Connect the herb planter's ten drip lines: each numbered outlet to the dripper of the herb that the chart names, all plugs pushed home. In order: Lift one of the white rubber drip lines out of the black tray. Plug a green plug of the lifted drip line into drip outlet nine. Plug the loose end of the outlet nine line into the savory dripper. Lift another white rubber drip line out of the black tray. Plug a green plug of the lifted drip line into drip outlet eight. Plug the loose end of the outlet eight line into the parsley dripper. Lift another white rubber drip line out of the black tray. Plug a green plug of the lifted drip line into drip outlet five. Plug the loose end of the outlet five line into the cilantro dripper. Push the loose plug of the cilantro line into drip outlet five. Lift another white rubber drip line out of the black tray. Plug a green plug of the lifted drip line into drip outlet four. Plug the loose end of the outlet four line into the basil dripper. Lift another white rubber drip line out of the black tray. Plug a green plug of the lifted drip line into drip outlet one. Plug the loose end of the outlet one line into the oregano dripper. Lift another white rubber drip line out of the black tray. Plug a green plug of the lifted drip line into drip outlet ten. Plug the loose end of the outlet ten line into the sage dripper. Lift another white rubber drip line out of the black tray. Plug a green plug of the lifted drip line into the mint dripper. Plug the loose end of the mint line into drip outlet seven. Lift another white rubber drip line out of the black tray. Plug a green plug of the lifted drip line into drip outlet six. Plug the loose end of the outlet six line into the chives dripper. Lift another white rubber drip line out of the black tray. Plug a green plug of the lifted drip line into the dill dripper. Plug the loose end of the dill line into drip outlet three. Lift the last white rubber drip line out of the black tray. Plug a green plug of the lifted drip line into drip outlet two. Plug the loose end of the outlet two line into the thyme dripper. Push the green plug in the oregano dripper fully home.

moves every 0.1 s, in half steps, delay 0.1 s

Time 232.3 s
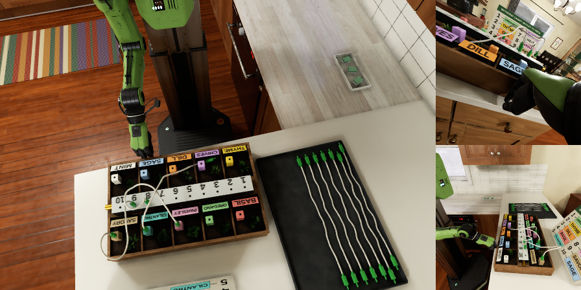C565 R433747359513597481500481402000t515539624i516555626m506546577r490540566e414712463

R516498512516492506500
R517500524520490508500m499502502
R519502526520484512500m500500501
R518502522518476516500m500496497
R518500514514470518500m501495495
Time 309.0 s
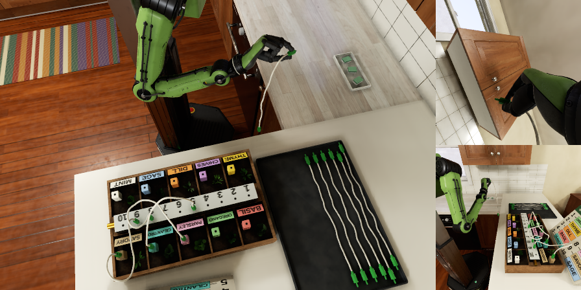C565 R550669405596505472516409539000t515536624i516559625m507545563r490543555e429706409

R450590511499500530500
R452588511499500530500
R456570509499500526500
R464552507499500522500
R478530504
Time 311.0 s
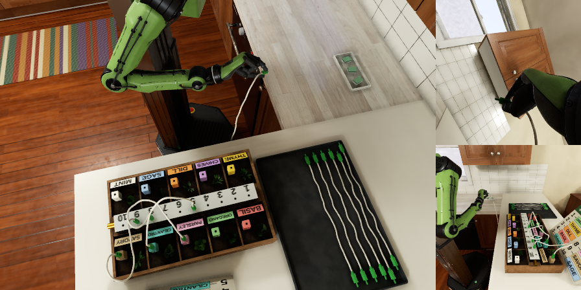C565 R536691407592529473538417540000t515537624i516559625m507545563r490543555e410695411

Rt500516494
hold
hold
hold
hold
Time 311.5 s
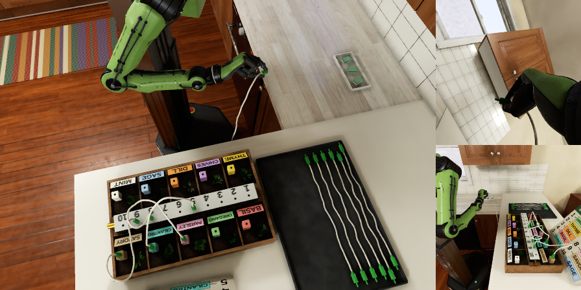C565 R536691407592529473538417540000t515537624i516559625m507545563r490543555e410695411

hold
hold
hold
hold
hold
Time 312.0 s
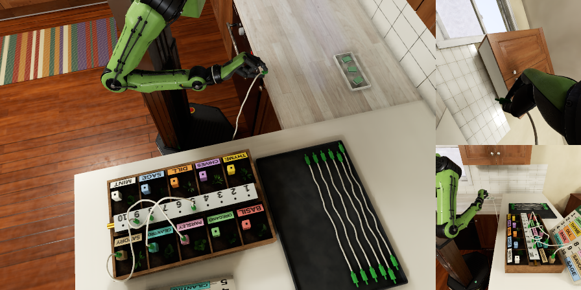C565 R536691407592529473538417540000t515537624i516559625m507545563r490543555e410695411

hold
B500500496
B500500484
B500500465
B500500449
B500500438
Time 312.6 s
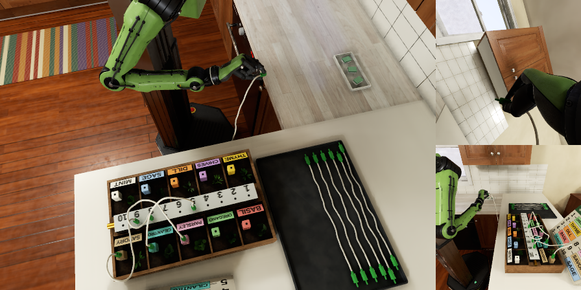C565 R532691402590529466541417537000t515537624i516559625m507545563r490543555e405695415

R498500500 B500500434
B500500436
B500500444
B500500457
B500500474
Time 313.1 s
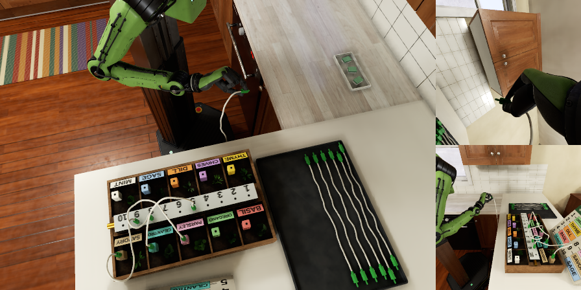C565 R515691387580529448548417527000t515537624i516559625m507545563r490543555e395695427

hold
hold
hold
hold
hold
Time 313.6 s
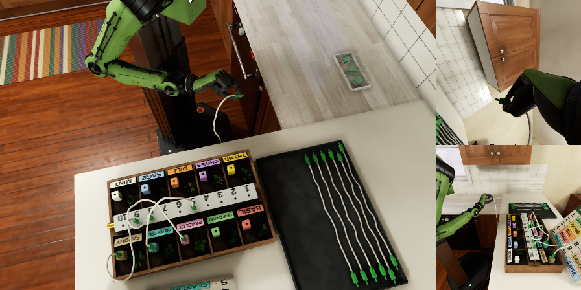C565 R513691385578529445549417526000t515537624i516559625m507545563r490543555e394695428

hold
hold
hold
hold
hold
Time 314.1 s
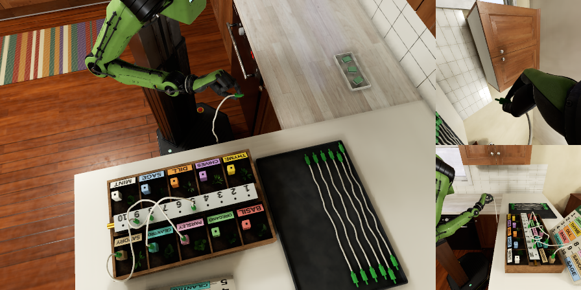C565 R513691385579529445549417526000t515537624i516559625m507545563r490543555e394695428

hold
hold
hold
hold
hold
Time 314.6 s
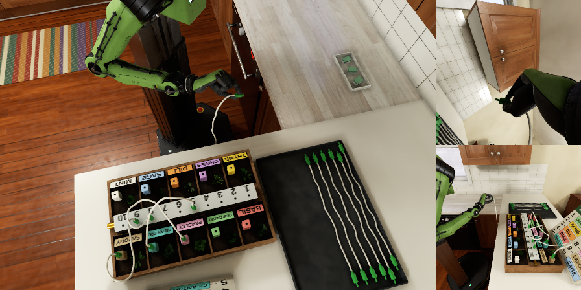C565 R513691385579529445549417526000t515537624i516559625m507545563r490543555e394695428

hold
R488518508504498508500
R476536515508494518500t502516494
R470546519511488524500
R472548517511482528500
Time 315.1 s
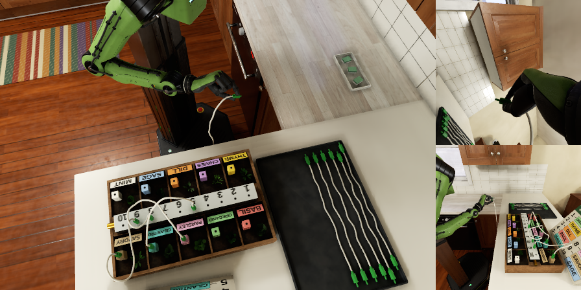C565 R510696387577537449555420524000t515537624i516559625m507545563r490543555e389690425

R476546513511480530500
R482540506511480528500
R484536500509480530500
R486534496509480532500
R488530490507480532500
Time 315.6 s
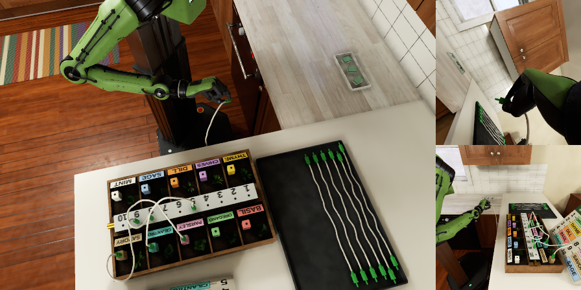C565 R504708390572561467569434529000t515537624i516559625m507545563r490543555e382678402

R490528480505484532500
R491522472503486534500
R493516464499490536500
R495512452495494536500
R499504442491498534500
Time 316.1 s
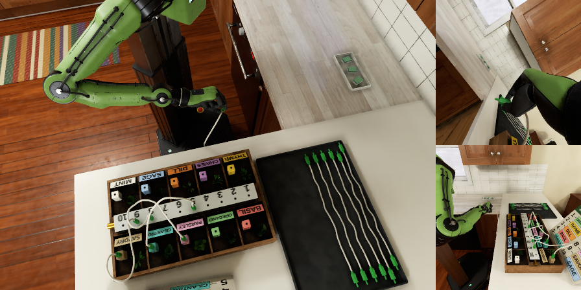C565 R501715384553582478582457537000t515537624i516559625m507545563r490543555e389660370

R504496430487506532500
R508488422483512530500
R510480420479518522500
R508476418476522517500
R504474422476528511500
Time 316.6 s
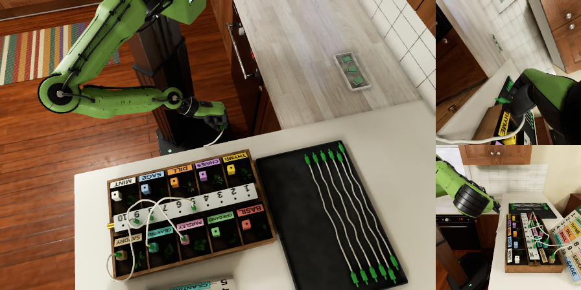C565 R501713363528589463593484532000t515537624i516559625m507545563r490543555e404639351

R498474426478530506500
R490480430480532504500
R486484432482532502500
R481492438484534500500
R475496441484536498500
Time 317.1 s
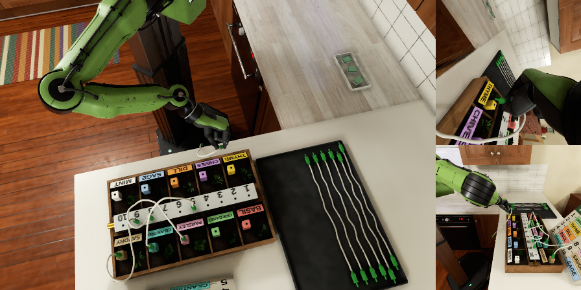C565 R499707343510581443600493507000t515537624i516559625m507545563r490543555e405638350

R469502441486536500500
R469504439488534502500
R470506429488534502500
R474506419486534502500
R480512408486530502500
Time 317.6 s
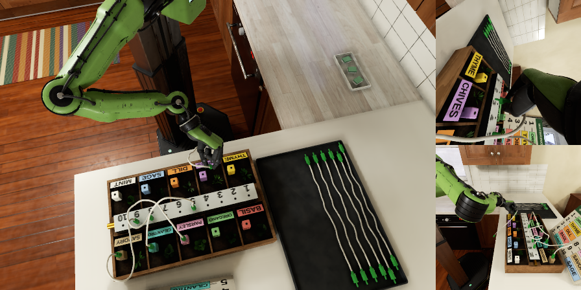C565 R489708326489574434597493476000t515537624i516559625m507545563r490543555e400654357

R486516406488524502500
R496526418492516502500
R505532436496508502500
R509532458
R509524476
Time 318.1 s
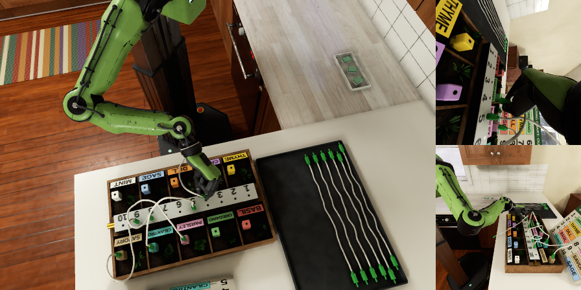C565 R486715305476569432592493461000t515537624i516559625m507545563r490543555e405673365

R508512490
R504502496
hold
hold
hold
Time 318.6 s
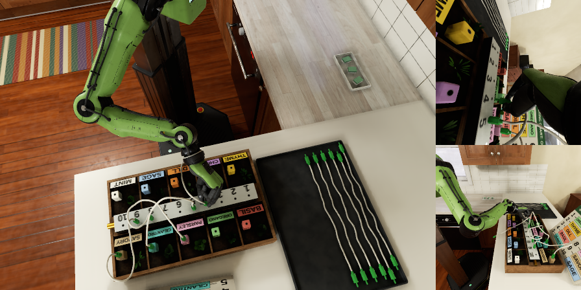C565 R487717303476569432592493461000t515537624i516559625m507545563r490543555e406676366

hold
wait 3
R498500500
R498500500500500500500
hold
hold
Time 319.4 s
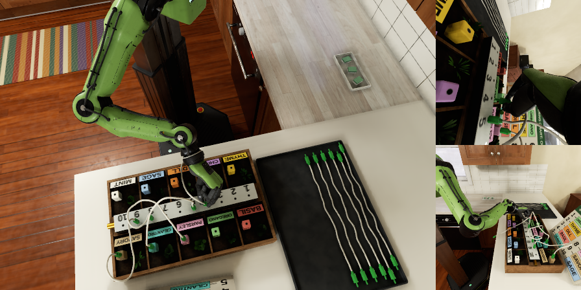C565 R487717303476569432592493461000t515537624i516559625m507545563r490543555e406676366

R500506500
R500510500
R500510500502498500500
R502506500
R500506500
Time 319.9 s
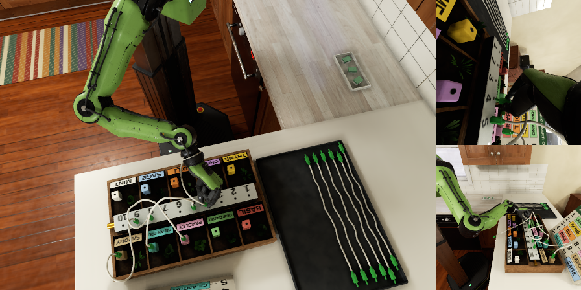C565 R487719303477570432592493462000t515537624i516559625m507545563r490543555e406677366

R500506502
R500508502
hold
R500504500t500515495
hold
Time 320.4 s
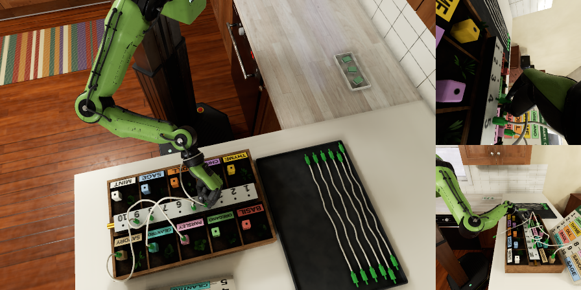C565 R487721303477570433592493462000t515537624i516559625m507545563r490543555e406678367

hold
hold
R500502502500498500500t500512496i502487496
R502502506500496502500t500510496i502489496
R504502508498496504500t501509497i502490497
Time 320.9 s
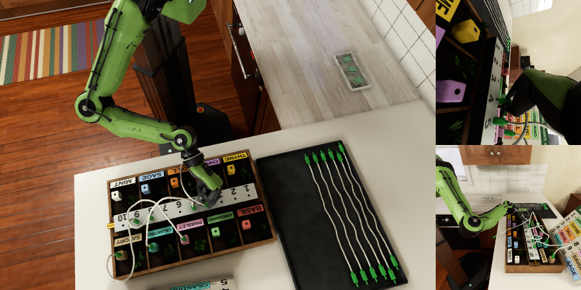C565 R487721303478570432593494463001t514537624i516559625m507545563r490543555e406678367

R504504508500498502500t501508498i502491497
R504504506502504500500
R502504504506510496500t500507498
R502504500506514492500t501507498i501492498
R502504500506510494500
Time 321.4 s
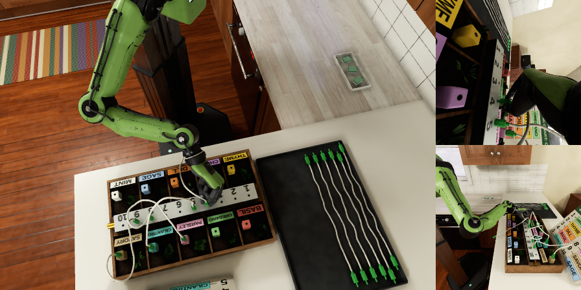C565 R488721305476572435591493458001t513536624i516559625m507545563r490543555e408681369

Ri501493498
R500502500
hold
Rt503507498
hold
